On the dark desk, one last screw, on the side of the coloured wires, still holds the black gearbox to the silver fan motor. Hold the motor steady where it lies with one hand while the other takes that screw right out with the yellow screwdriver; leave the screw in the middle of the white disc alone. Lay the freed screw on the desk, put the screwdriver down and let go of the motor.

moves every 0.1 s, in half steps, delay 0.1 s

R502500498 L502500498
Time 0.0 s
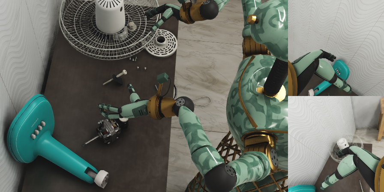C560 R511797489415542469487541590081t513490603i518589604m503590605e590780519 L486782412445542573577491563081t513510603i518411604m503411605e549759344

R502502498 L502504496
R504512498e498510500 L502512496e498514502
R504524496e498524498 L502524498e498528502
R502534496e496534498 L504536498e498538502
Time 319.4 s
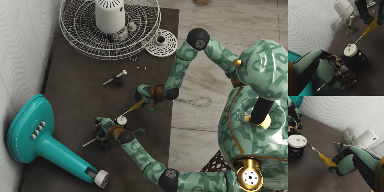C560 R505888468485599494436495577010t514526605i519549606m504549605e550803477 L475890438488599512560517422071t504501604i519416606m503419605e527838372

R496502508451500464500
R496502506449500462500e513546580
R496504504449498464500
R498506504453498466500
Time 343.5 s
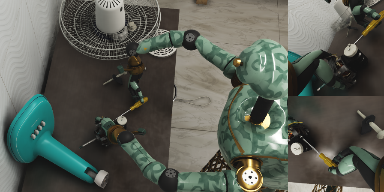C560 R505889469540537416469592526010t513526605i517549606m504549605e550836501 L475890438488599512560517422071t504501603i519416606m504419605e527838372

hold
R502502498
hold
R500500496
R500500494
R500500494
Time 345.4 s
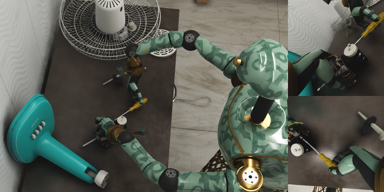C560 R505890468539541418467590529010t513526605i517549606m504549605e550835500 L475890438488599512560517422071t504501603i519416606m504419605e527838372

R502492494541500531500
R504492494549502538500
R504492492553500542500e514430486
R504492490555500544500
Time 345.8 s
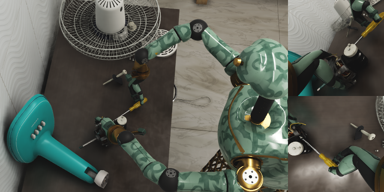C560 R505889468526571435449568553010t513526605i517549606m504549605e555823504 L475890438488599512560517422071t504501603i519416606m504419605e527838372

R506492490555500544500
R506492490549500540500
R506494490543500535500e480472447
R504498492535500529500
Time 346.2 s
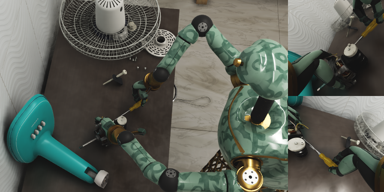C560 R505889468500595468435524572010t513526605i517549606m504549605e555808494 L475890438488599512560517422071t504501603i519416606m504419605e527838372

R502498494527500523500
R502498494516500513500
Rm499497499
hold
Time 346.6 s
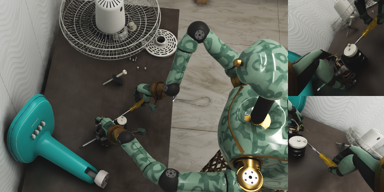C560 R505888468484598488433498574010t513526605i517549606m504549605e551807487 L475890438488599512560517422071t504501603i519416606m504419605e527838372

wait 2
R502500500
R504500502
R502500502492500496500
R500502502484500487500
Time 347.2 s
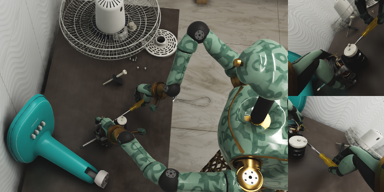C560 R505888468484598488433498574011t513526605i517549606m503549605e551807487 L475890438488599512560517422071t504501603i519416606m504419605e527838372

R500502506475498477500
R498502506465498471500
R496504506457500467500
R496504504455500465500
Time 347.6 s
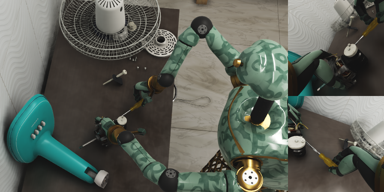C560 R506889468499595470434522572011t513526605i517549606m503549605e555807493 L475890438488599512560517422071t504501603i519416606m504419605e527838372

R496504504453500464500
R498506504453498464500
R500508502455498467500
R500506500459500469500
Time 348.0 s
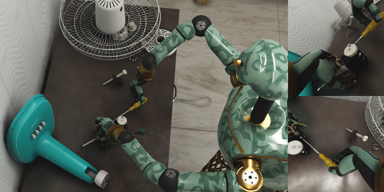C560 R505889469523576439446562557010t513526605i517549606m503549605e556819502 L475890438488599512560517422071t504501603i519416606m504419605e527838372

R500504500463500473500
R500506500467498475500
R502506498473498479500
R502504498480500485500
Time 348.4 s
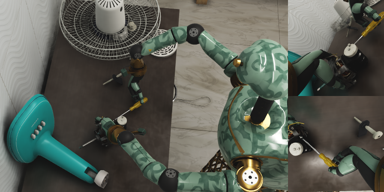C560 R505890469537548421463586535010t513526605i517549606m503549605e551830501 L475890438488599512560517422071t504501603i519416606m504419605e527838372

R502500498490500492500
R502500498496500498500
hold
hold
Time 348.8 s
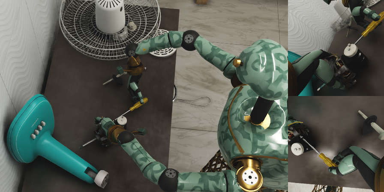C560 R505890468541537416469592525010t513526605i517549606m503549605e549835499 L475890438488599512560517422071t504501603i519416606m504419605e527838372

Rt501518494
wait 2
R500500498
R498500496
hold
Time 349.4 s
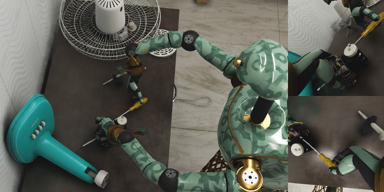C560 R505890468540537416469591526010t512526605i517549606m503549605e549835499 L475890438488599512560517422071t504501603i519416606m504419605e527838372

R500498494502500500500
R500498496512500508500e504494506
R500496496521500517500
R502492494531500527500
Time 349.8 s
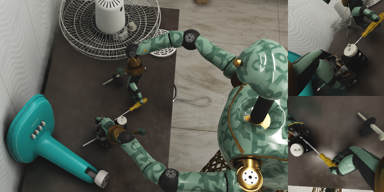C560 R504890468539544419465589531010t512526605i517549606m503549605e549834500 L475890438488599512560517422071t504501603i519416606m504419605e527838372

R502490492541500533500
R504490492549502538500
R504490492555502542500t503516494i500485494m501495497
R504490490555500544500
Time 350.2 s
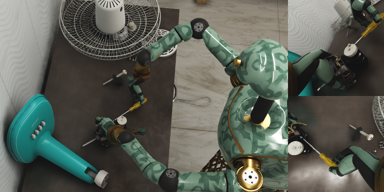C560 R505889468524575438447563556010t512527604i517550606m503550606e555823503 L475890438488599512560517422071t504501603i519416606m504419605e527838372

R504492490553500544500
R506494490549500540500
R506494490545498535500
R502496490537498531500
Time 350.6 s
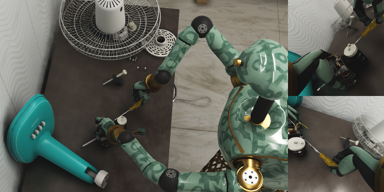C560 R505889468498596472434520573010t513528604i519551606m504550605e555808493 L475890438488599512560517422071t504501603i519416606m504419605e527838372

R502498492527500525500
R500498494514500514500
hold
hold
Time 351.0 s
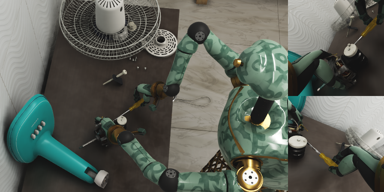C560 R505889468484598488433498574010t513527604i519551606m504550605e551806485 L475890438488599512560517422071t504501604i519416606m503419605e527838372

hold
hold
R502498498
R504498498500498500500
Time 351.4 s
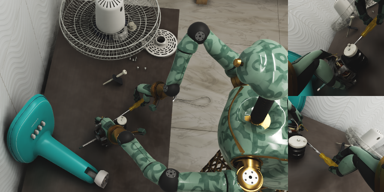C560 R505889468484598488433498574010t513528604i519551606m504550605e551806485 L475890438488599512560517422071t504501604i519416606m503419605e527838372

R502500500494498496500
R500500502486500488500
R500502504475500479500
R498502506463500471500e516516547
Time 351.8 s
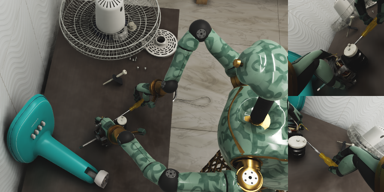C560 R505889468491598480433509574010t514527604i519550606m504550605e553806487 L475890438488599512560517422071t504501604i519416606m504419605e527838372

R496502506457498467500
R496504504455498467500
R496506504455498467500
R498506504455498465500
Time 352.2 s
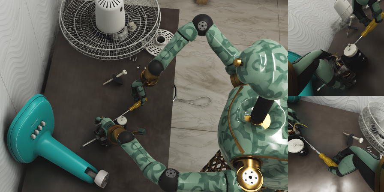C560 R505889468514585450440548564010t514527604i519550606m504550605e556811498 L475890438488599512560517422071t504501603i519416606m504419605e527838372

R500506502455498465500
R500506500457500469500
R500506498461500473500
R500506498467498475500
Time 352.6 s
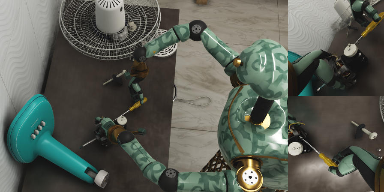C560 R505890469533558425457579543010t514527604i519550606m504550605e554825503 L475890438488599512560517422071t504501603i519416606m504419605e527838372

R500504498473498479500
R502502498480500485500
R502502498490500494500
hold
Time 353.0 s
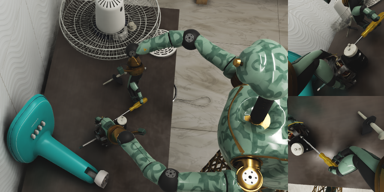C560 R505890468540538417469591526010t514527604i519550606m504550605e549834500 L475890438488599512560517422071t504501603i519416606m504419605e527838372

R502500498500500500500t502516495i497484494m500496499
hold
hold
Ri500486494
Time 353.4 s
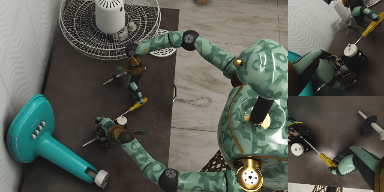C560 R505890468540537416469591526010t513526604i516549606m504549605e549835499 L475890438488599512560517422071t504501603i519416606m504419605e527838372

R500500496
R498500496
R498500496502500500500e498512496
R500498496512500506500e506498506
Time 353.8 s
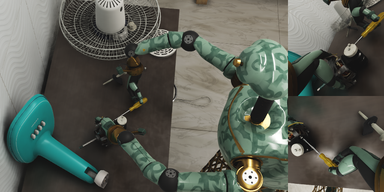C560 R504890468540538417469591526010t512526604i516549606m504549605e548835499 L475890438488599512560517422071t504501603i519416606m504419605e527838372

R502494496521500517500
R502492494531500527500
R502492494541502533500
R504490494549502538500e520430499
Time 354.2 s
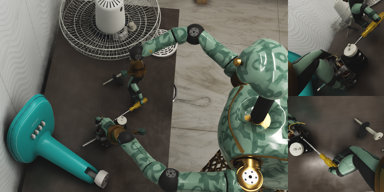C560 R504890468533558426456579542010t512526604i516549606m504549605e552830503 L475890438488599512560517422071t504501603i519416606m504419605e527838372

R504490492553500540500e513420478
R504492490555500542500e503422462
R506492490553500542500e494430446
R508494490549500540500e488446440
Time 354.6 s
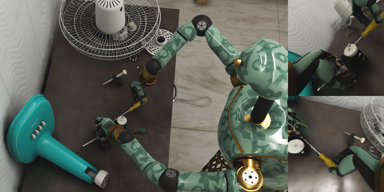C560 R505889468510589455438541567010t512526604i516549606m504549605e556814499 L475890438488599512560517422071t504501603i519416606m504419605e527838372

R506496492545500535500e480470441
R504498492535500529500
R504498494525500523500
R502498496514500512500
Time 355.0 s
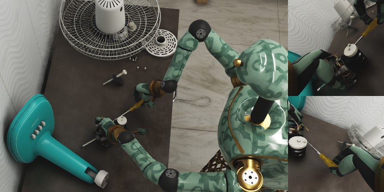C560 R505888468487598484432503574010t513526605i516549606m504549605e552806487 L475890438488599512560517422071t504501603i519416606m504419605e527838372

hold
hold
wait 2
R502500500
R504500502
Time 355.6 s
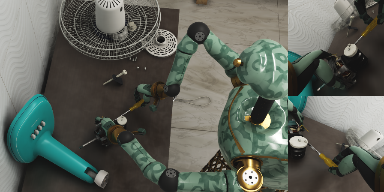C560 R505888468483598488432498574010t513526605i516549606m504549605e551806485 L475890438488599512560517422071t504501603i519416606m504419605e527838372

R504500502492500494500
R502502502484500487500
R500504504475500477500
R498504506465500471500
